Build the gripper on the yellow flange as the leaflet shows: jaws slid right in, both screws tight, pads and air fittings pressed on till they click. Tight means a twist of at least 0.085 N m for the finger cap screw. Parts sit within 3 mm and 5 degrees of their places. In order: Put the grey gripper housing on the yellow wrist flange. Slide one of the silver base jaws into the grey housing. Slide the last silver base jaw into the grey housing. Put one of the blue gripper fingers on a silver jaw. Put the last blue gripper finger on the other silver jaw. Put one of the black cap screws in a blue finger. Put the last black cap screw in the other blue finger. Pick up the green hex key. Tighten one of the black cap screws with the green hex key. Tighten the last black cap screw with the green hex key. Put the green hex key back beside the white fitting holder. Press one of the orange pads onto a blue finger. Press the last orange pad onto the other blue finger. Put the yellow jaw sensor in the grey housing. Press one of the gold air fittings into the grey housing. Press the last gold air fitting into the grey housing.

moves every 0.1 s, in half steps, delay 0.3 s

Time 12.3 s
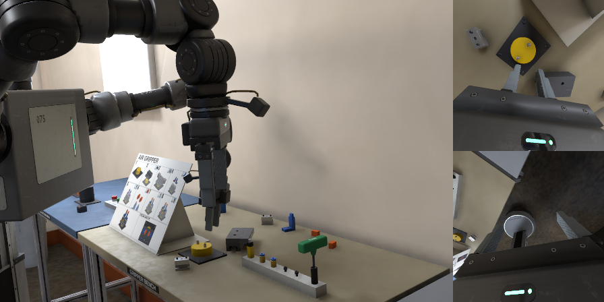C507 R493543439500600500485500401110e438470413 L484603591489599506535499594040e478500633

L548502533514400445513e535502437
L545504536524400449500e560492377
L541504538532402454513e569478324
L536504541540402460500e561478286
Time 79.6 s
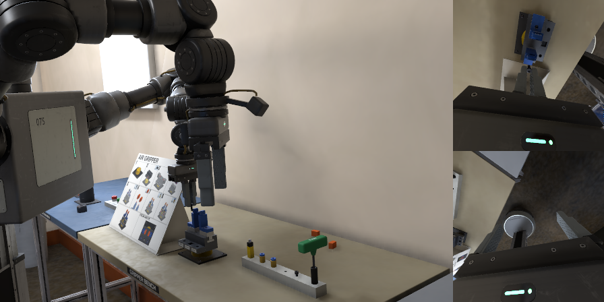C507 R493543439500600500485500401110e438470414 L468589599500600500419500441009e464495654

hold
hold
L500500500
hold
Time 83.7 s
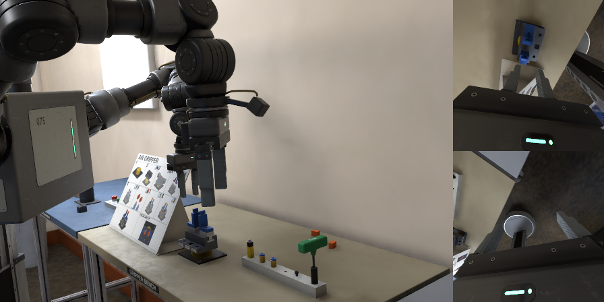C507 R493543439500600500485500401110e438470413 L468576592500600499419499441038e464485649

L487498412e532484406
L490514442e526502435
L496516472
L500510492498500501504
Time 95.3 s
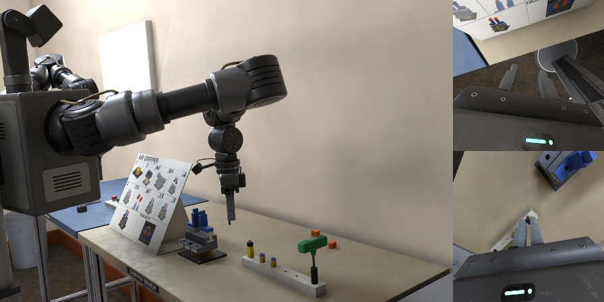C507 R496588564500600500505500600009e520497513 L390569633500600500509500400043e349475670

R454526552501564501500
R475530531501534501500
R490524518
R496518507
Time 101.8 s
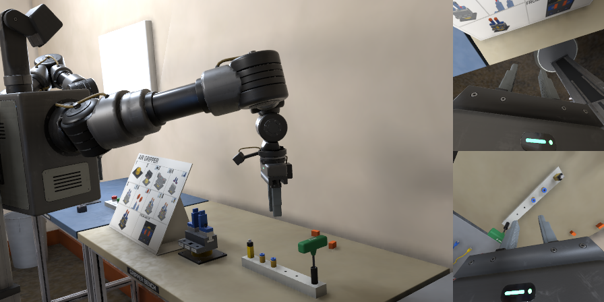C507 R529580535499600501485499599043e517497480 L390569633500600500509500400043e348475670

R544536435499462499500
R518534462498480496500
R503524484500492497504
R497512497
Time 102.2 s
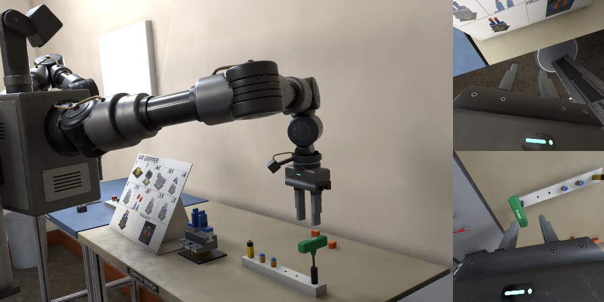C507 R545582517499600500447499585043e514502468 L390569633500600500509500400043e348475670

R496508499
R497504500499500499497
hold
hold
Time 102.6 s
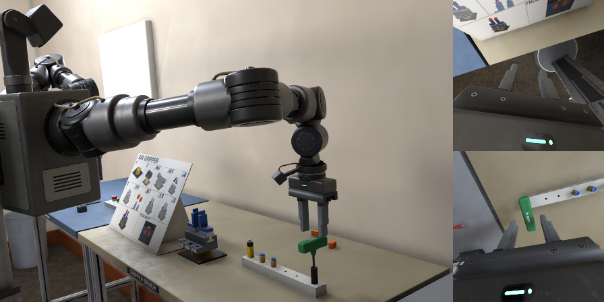C507 R546587514500600500442500582047e513505465 L390569633500600500509500400043e348475670

hold
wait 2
R500510500
R500522500
R500538497
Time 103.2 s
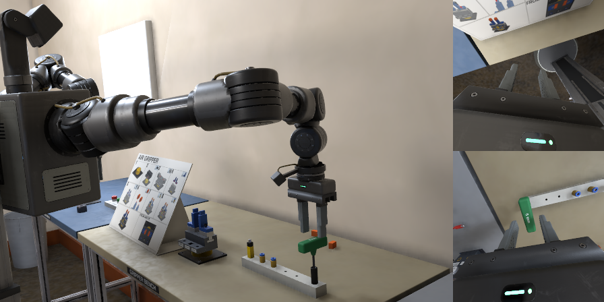C507 R545587514500600500442500582044e513505465 L390569633500600500509500400043e348475670

R499546499
R500548500
R500540500
R500526500
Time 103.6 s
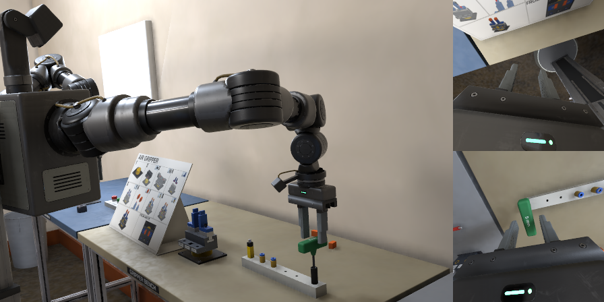C507 R546592514500600500442500582044e513506466 L390569633500600500509500400043e348475670

R499512499
R500504500
hold
hold
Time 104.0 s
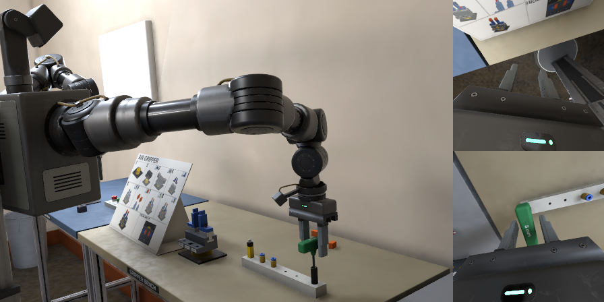C507 R546599514500600499442500582044e514508467 L390569633500600500509500400043e348475670

R500500500500500500460
R500500500500500500460
R500500500500500500460
R500498500500500500464
hold
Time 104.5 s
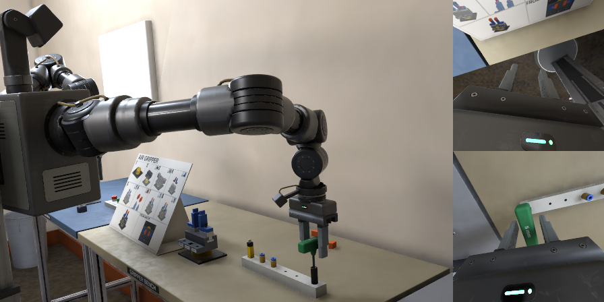C507 R546599513500600500442500582043e514508467 L390569633500600500509500400043e348475670

hold
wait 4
R499488501
R499472501501498501500
R499446501
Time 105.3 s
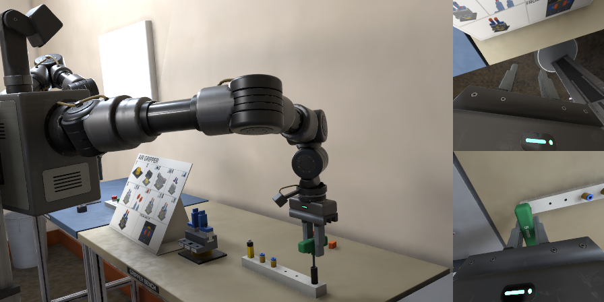C507 R546599513500600500442500582022e514508467 L390569633500600500509500400043e348475670

R499428499
R499416501500500500500e494470495
R497414503e495452503
R487414515500492500500e494434510
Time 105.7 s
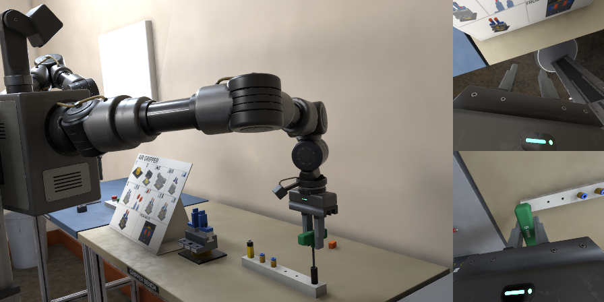C507 R546593513500600500442500581022e513507466 L390569633500600500509500400043e348475670

R472418529500482500500e492430515
R444426552499466499500e494434522
R421436574499454501500e499440537
R405448589499444501500e502440549
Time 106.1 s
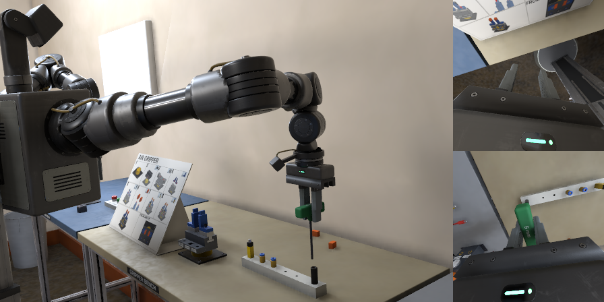C507 R544577515500600501439499579022e512500465 L390569633500600500509500400043e348475670

R400460598500440503500e504442562
R397468598501438501500e503444569
R394474601501438501500e502444582
R394478601501438501500e498444592
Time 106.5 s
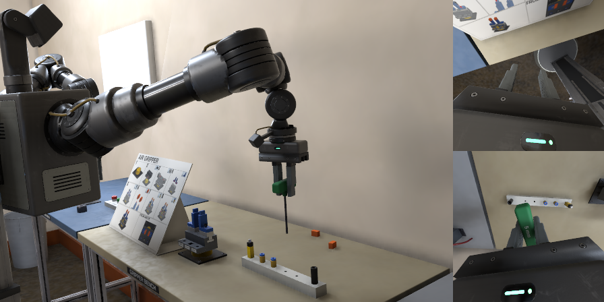C507 R530565529500600500418501558022e511488471 L390569633500600500509500400043e349475670

R396482603501436501500e494446604
R394482604500432503500
R394482604500428503500
R393482606500422503500
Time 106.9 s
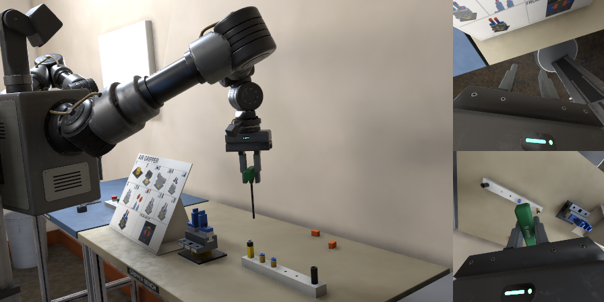C507 R511560547501600500402501521022e511476486 L390569633500600500509500400043e349475670

R394484604501414501500e468460624
R396486605503404503500e458462623
R401486602503394503500
R413490592500386503500
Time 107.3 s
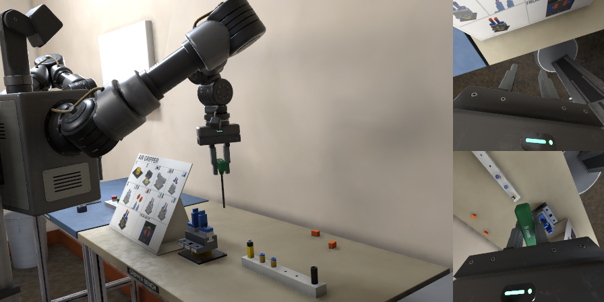C507 R491557566501600499403500474022e508467508 L390569633500600500509500400043e349475670

R430492577501382501500
R450498560501380501500e464488565
R467506546501382501500e470492549
R478524537501384501500e477504547
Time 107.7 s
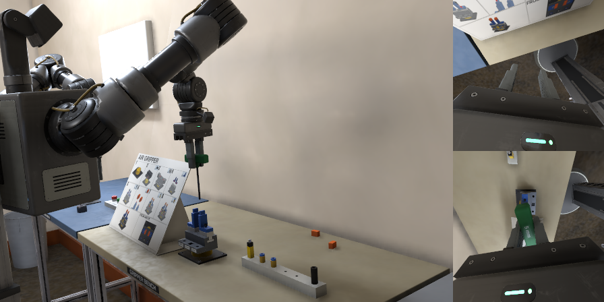C507 R474554584500600499442500418022e500461530 L390569633500600500509500400043e349475670

R482542535501390501500
R492560527500418500500
R500566518500452500500
R506552508500480500500
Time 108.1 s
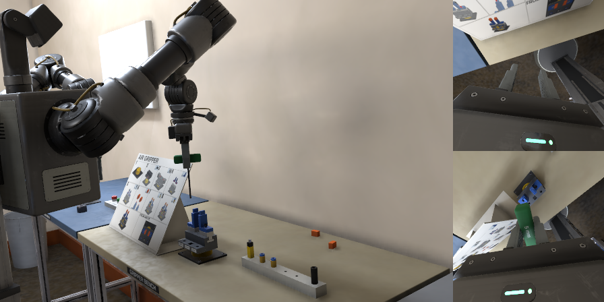C507 R467557593500600500516500401022e494459541 L390569633500600500509500400043e349475670

R509534502
R507518501
R503510500
R501504501
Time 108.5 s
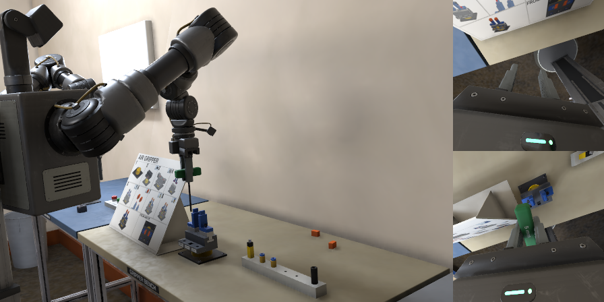C507 R467568596500600500545500411022e494466549 L390570633500600500509500400043e348475670

hold
R500500500
hold
hold
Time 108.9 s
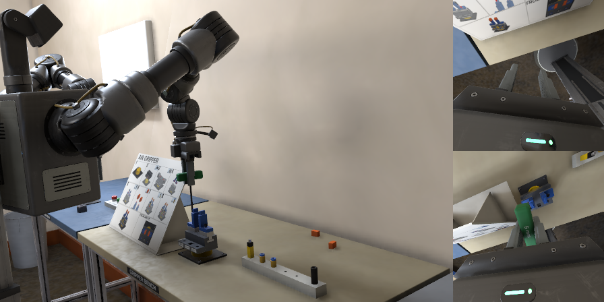C507 R468570596500600500545500411022e495468550 L390569633500600500509500400043e348475670

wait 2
R500502500
R500504500
R500504500
hold
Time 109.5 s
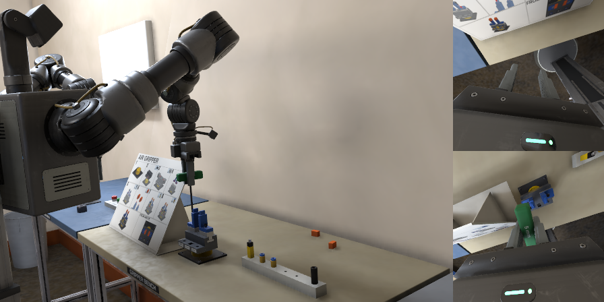C507 R468570596500600500545500411022e495468550 L390569633500600500509500400043e348475670

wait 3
R500502500501502499500
R501508501501506499500
R500510503500510500500
R500512503
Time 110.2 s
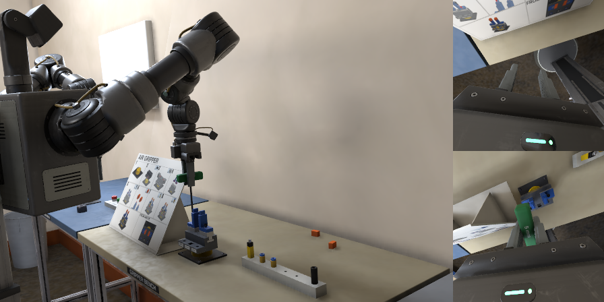C507 R468570596500600500545500411022e495468550 L390569633500600500509500400043e348475670

R500510500
R499510499
R499508499
R500506500
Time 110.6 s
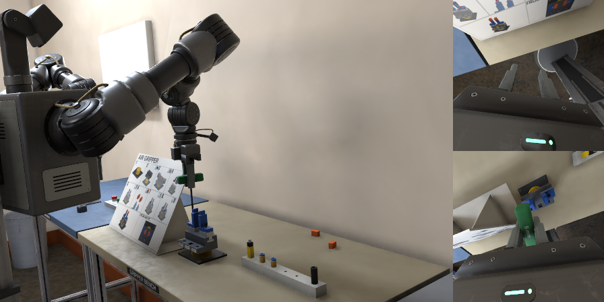C507 R468572597500600500541500409022e496470551 L390569633500600500509500400043e348475670

R500506500
R500506500
R500508500
R500508500
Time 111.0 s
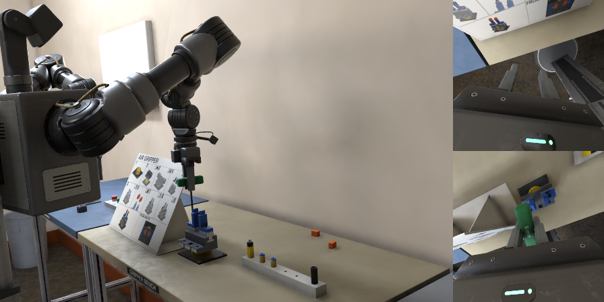C507 R468574597500600500541500409022e496471552 L390569633500600500509500400043e348475670

R500500500
hold
hold
hold
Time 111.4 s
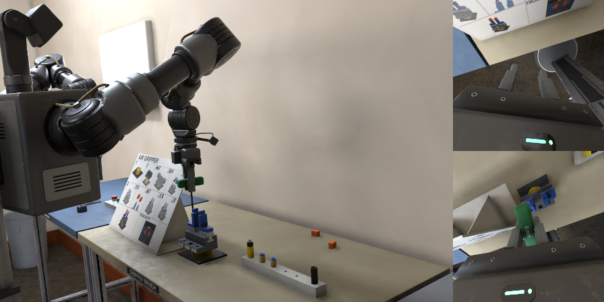C507 R468575597500600500541500409022e496472552 L390569633500600500509500400043e348475670

hold
hold
R499500501500546500500
R499502504500594500500
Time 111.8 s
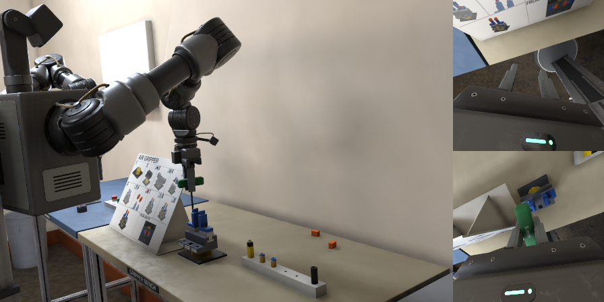C507 R468575597500600500541500409022e496472552 L390569633500600500509500400043e348475670

R499502504501626501500
R502502504503628500500e508514499
R502502504503628500500
R502502504501630501500
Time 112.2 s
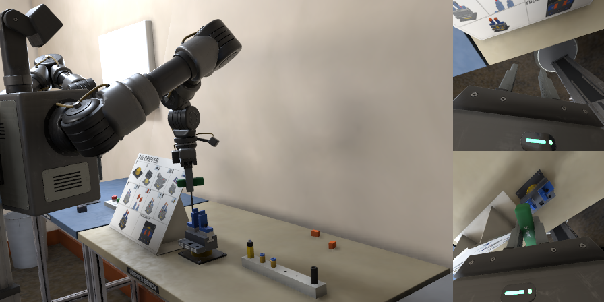C507 R468575597500600500505500400022e497473552 L390569633500600500509500400043e348475670

R503502503501630501500e507512498
R504502504501630501500
R504502501501630501500
R504502501500630500500
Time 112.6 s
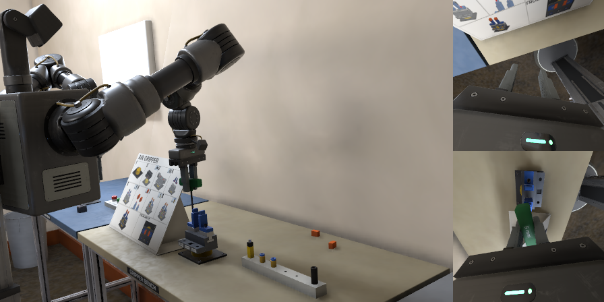C507 R469575598500600500429500430022e498475552 L390569633500600500509500400043e349475670

R504502501500630500500
R506502500500630500500e507512498
R504502498501628499500
R503502497501628499500
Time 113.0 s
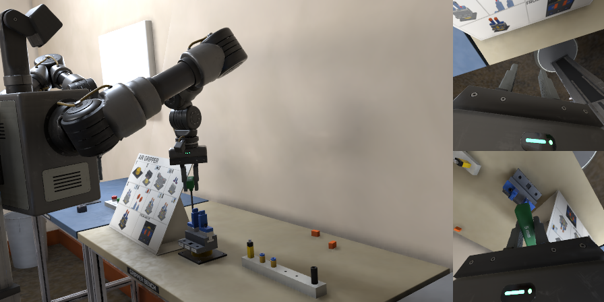C507 R469575598500600500400500507022e500478552 L390569633500600500509500400043e348475670

R503502497501630499500
R503502497501628501500e508510494
R503502497501628501500
R501502496500630500500
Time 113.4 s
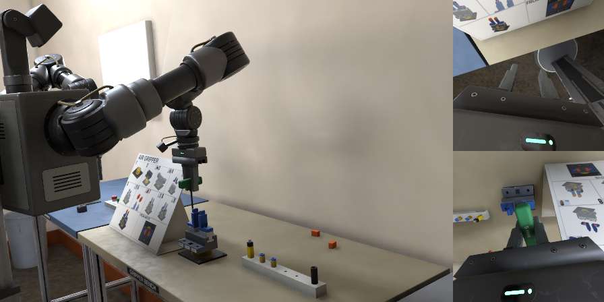C507 R470575597500600500439500579022e501480551 L390569633500600500509500400043e348475670

R498502496500630500500
R498502496500628500500e506512500
R498502496500628500500e497494500
R497502497500628500500e494486500
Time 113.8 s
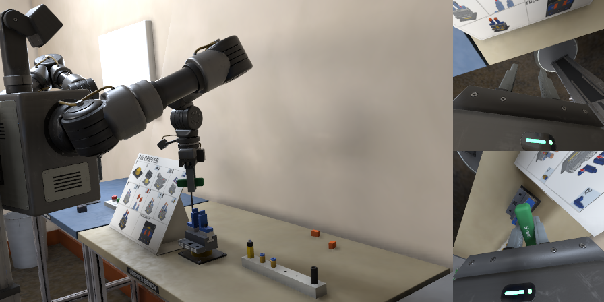C507 R470575597500600500518500598022e503483550 L390569633500600500509500400043e348475670

R497502497500630500500
R496502499500630500500e501504501
R497502500501630501500
R497502500501620501500
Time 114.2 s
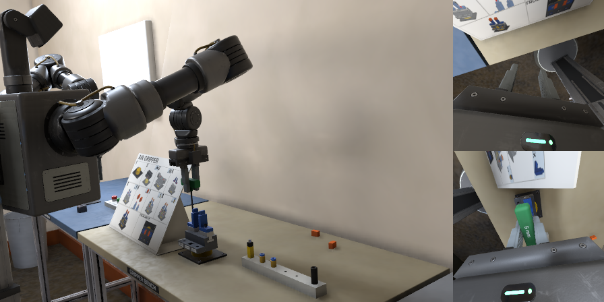C507 R470575596500600501585499552022e503483550 L390569633500600500509500400043e348475670

R497502500501582501500
hold
R500502500
hold
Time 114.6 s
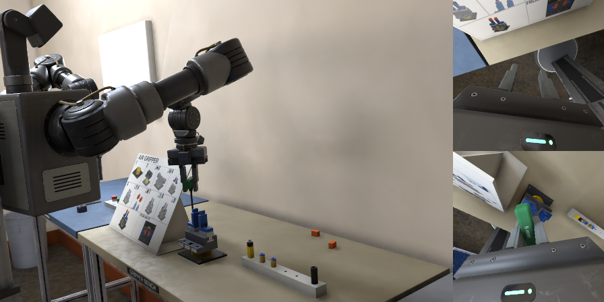C507 R469575596501600500597500474022e503484551 L390569633500600500509500400043e348475670

R500502500500500500500
hold
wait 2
R500488500500490500500
R501478501500476500500e495478493
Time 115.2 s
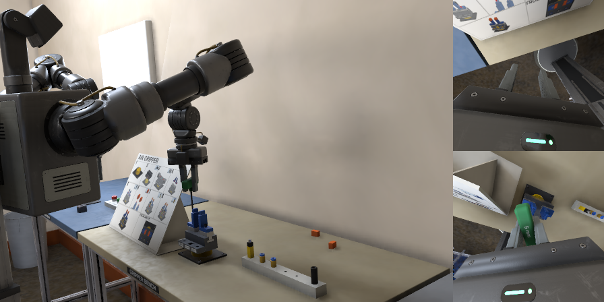C507 R469575596501600501594500465022e504485551 L390569633500600500509500400043e348475670

R503476500500438500500e494474492
R503488500500400500500e494480495
R504498498499376499500e497488497
R504500501499368499500
R504500501500368500500e494488500
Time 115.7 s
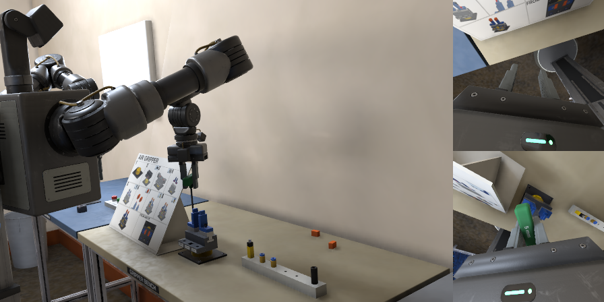C507 R469572596500600501598500482022e503482550 L390569633500600500509500400043e348475670

R503498503500368500500
R503498503500368500500
R500500503500366500500e492488503
R500500503501366499500
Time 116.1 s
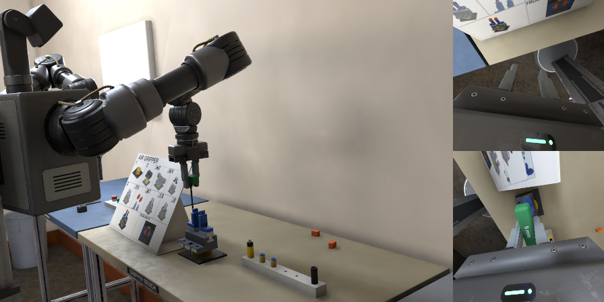C507 R470572596500600500580500560022e502480549 L390569633500600500509500400043e348475670

R502500504501366499500
R499498504500368497500e489486504
R499500504499368499500
R497498503500366500500
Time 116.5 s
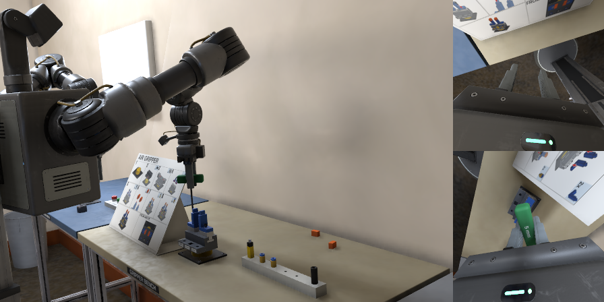C507 R470572597500600500506500600022e501477550 L390569633500600500509500400043e349475670

R497498503500366500500e490484502
R496500502500366500500
R496500502500366500500
R494500500500368500500e489486504
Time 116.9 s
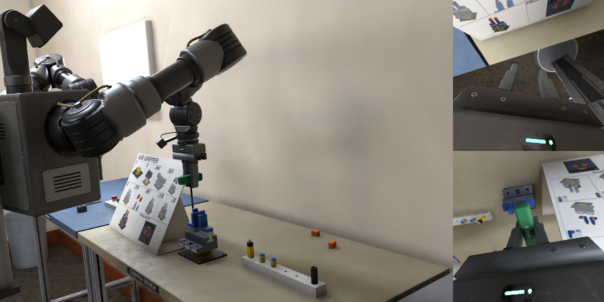C507 R470572598500600500428500569022e499476550 L390569633500600500509500400043e348475670

R497498500500368500500
R496498499500366500500
R497500497500368500500e489482501
R496500496500366500500
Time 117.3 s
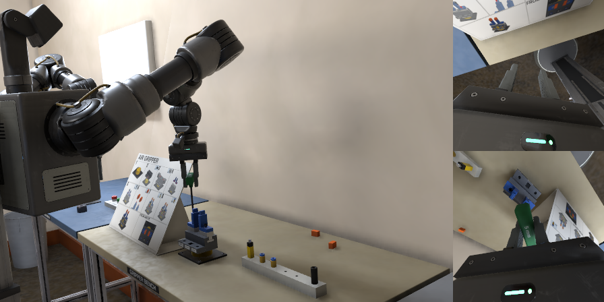C507 R469572598500600500401500489022e498473551 L390569633500600500509500400043e348475670

R497500495500368500500
R497500495500366500500
R500500494500374500500
R500502497500406500500
